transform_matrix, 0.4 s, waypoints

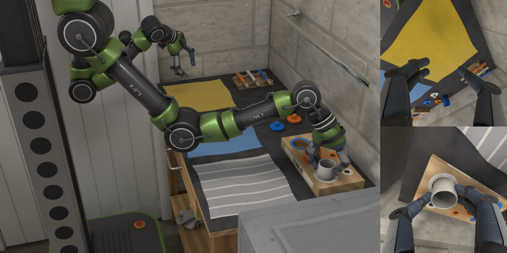R 680 -424 870, 13 11 -98, -57 82 2, 40, tips 0 -29 145, 12 28 146, -12 28 146. L 428 251 919, 34 0 -94, 72 64 26, 54, tips 0 36 146, 12 -35 146, -12 -35 146. Base. Camera 112 -1330 1649, 17 83 -53, 97 -22 -5
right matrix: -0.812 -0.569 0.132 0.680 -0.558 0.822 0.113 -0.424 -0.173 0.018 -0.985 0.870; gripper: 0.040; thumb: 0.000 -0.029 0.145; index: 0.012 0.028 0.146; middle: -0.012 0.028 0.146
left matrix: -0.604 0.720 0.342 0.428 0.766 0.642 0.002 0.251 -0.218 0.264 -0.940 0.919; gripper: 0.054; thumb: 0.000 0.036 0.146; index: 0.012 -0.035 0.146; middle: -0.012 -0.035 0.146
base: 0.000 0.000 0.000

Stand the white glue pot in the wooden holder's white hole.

right matrix: -0.811 -0.569 0.133 0.681 -0.558 0.822 0.114 -0.424 -0.174 0.018 -0.985 0.860; gripper: 0.025; thumb: 0.000 -0.016 0.142; index: 0.012 0.017 0.144; middle: -0.012 0.018 0.143
left matrix: -0.604 0.720 0.342 0.428 0.766 0.643 0.002 0.251 -0.219 0.263 -0.940 0.919; thumb: 0.000 0.036 0.145
